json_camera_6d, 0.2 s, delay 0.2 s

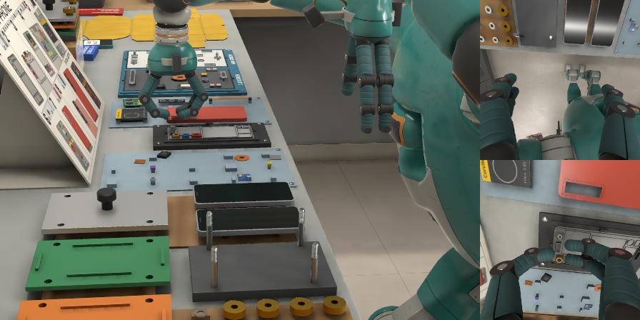R -124 -79 1499, -1 93 38, 96 -9 26, 13, tips 0 -16 130, 12 14 131, -12 14 131. L 159 -76 1050, -1 92 38, -11 -38 92, 126, tips 0 75 145, 12 -74 147, -12 -74 147. Base. Camera 526, 1 -93 -38
{"right": {"position": [-0.124, -0.079, 1.499], "rotation": [-0.278, -0.367, 0.888, 0.961, -0.094, 0.261], "gripper": 0.013, "thumb": [0.000, -0.016, 0.130], "index": [0.012, 0.014, 0.131], "middle": [-0.012, 0.014, 0.131]}, "left": {"position": [0.159, -0.076, 1.050], "rotation": [-0.994, 0.030, -0.105, -0.108, -0.379, 0.919], "gripper": 0.126, "thumb": [0.000, 0.075, 0.145], "index": [0.012, -0.074, 0.147], "middle": [-0.012, -0.074, 0.147]}, "base": [0.000, 0.000, 0.000]}

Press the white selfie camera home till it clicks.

{"right": {"position": [-0.126, -0.078, 1.504], "rotation": [-0.352, -0.358, 0.865, 0.936, -0.123, 0.330], "gripper": 0.013, "thumb": [0.000, -0.016, 0.130], "index": [0.012, 0.014, 0.131], "middle": [-0.012, 0.015, 0.130]}, "left": {"position": [0.159, -0.076, 1.050], "rotation": [-0.994, 0.030, -0.105, -0.108, -0.379, 0.919], "gripper": 0.126, "thumb": [0.000, 0.075, 0.145], "index": [0.012, -0.074, 0.147], "middle": [-0.012, -0.074, 0.147]}, "base": [0.000, 0.000, 0.000]}
